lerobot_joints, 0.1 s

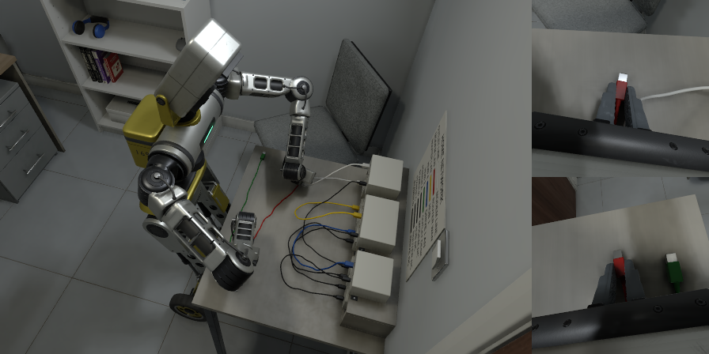R joints 75 29 -129 117 -122 98 9, 269 -251 16, 5 -64 -76, -100 -8 0, 14. L joints 77 29 -124 101 -126 93 -16, 384 257 16, 15 63 -76, 97 -23 0, 14. Torso joints 426. Base. Camera 494 -754 1285, -16 59 -79, 96 28 1
{"right_j1.pos": 74.5, "right_j2.pos": 29.0, "right_j3.pos": -129.2, "right_j4.pos": 117.5, "right_j5.pos": -122.2, "right_j6.pos": 98.3, "right_j7.pos": 8.9, "right_grip.pos": 13, "left_j1.pos": 77.0, "left_j2.pos": 29.0, "left_j3.pos": -123.8, "left_j4.pos": 101.4, "left_j5.pos": -125.8, "left_j6.pos": 93.0, "left_j7.pos": -16.1, "left_grip.pos": 12, "t1.pos": 425.8, "forward.pos": 0.0, "left.pos": 0.0, "turn_left.pos": 0.0}

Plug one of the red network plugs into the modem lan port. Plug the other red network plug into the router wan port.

{"right_j1.pos": 75.0, "right_j2.pos": 28.9, "right_j3.pos": -129.1, "right_j4.pos": 117.8, "right_j5.pos": -122.1, "right_j6.pos": 98.5, "right_j7.pos": 8.6, "right_grip.pos": 0, "left_j1.pos": 77.3, "left_j2.pos": 29.3, "left_j3.pos": -123.8, "left_j4.pos": 102.2, "left_j5.pos": -125.8, "left_j6.pos": 92.9, "left_j7.pos": -16.4, "left_grip.pos": 0, "t1.pos": 425.6, "forward.pos": 0.0, "left.pos": 0.0, "turn_left.pos": 0.0}
